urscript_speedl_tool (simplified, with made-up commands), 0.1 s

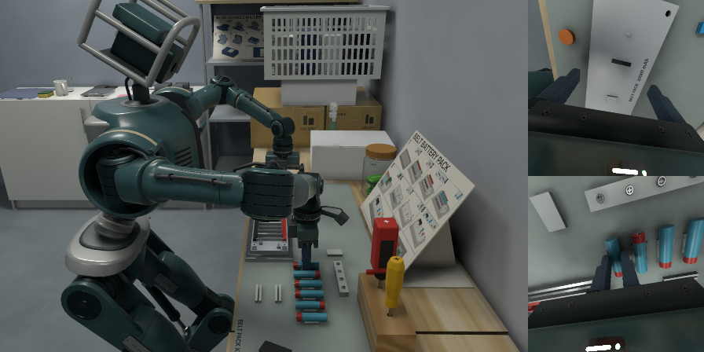R 97 615 921, 1 100 -1, -3 -1 -100, 17. L 55 596 1341, 0 100 0, 100 0 -8, 110. Base. Camera 643, 0 38 92, 100 1 0

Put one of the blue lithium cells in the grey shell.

right: speedl(in_tool([0.000, 0.001, -0.060, 0.00, 0.00, 0.00]), a=5)
right: rq_move(230)
left: speedl(in_tool([0.000, 0.000, 0.000, 0.00, 0.00, 0.00]), a=5)
left: rq_move(0)
set_base([0.000, 0.000, 0.00])
